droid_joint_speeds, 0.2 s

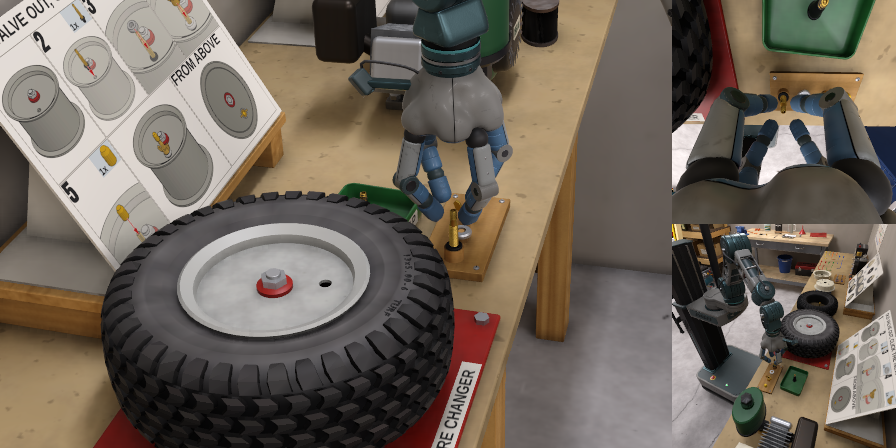R joints 6 21 27 105 0 48 100, 569 -195 89, 0 0 -100, -61 -80 0, 30, tips 0 -25 157, 25 0 157, 0 25 157, -25 0 157. Torso joints 588. Camera 201 777 734, 39 -74 -54, -90 -43 -7

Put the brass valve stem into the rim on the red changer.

[-0.01, 0.01, 0.19, 0.07, 0.00, -0.26, 0.00, 0.81, 0.000, 0.000, 0.000, 0.000, 0.000, 0.000, 0.000, 0.000, 0.000, 0.000, 0.000, 0.000, 0.000]
